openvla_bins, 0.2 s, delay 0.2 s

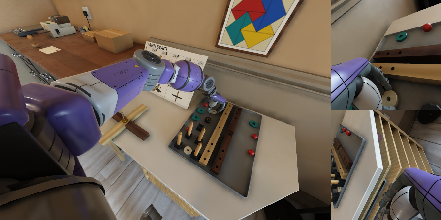R 79 393 309, -52 -51 68, 69 23 69, 5, tips 15 37 124, 21 56 125, 4 56 125, -13 57 121. L 278 4 669, 0 69 73, -99 12 -12, 29, tips 15 -24 124, 24 -68 125, 7 -68 125, -10 -40 60. Base. Head 45 47. Camera 511, 0 -68 -73

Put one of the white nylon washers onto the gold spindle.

128 128 128 128 128 128 12 128 128 128 128 128 128 128 128 128 128 128 128 115 117 112 128 131 131 37 128 128 128 128 128 128 128 128 128 128 128 128 128 128 128 128 128
